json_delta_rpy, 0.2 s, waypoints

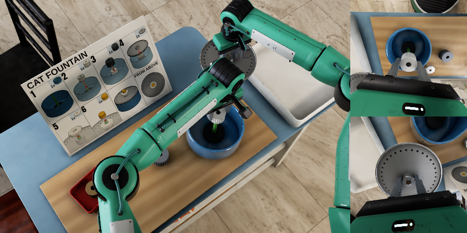R 740 -335 969, -1 0 -100, 1 100 0, 33. L 578 -206 978, 0 0 -100, 0 100 0, 45. Base. Camera 167 135 2045, 39 -19 -90, -44 -90 0

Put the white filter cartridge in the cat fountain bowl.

{"right": {"position": {"x": 0.0, "y": 0.2, "z": 0.6}, "grip": 0.01}, "left": {"position": {"x": -0.2, "y": 0.6, "z": -4.1}, "grip": 0.32}, "base": {"forward": 0.2, "left": 0.1, "turn_left": 0.0}}
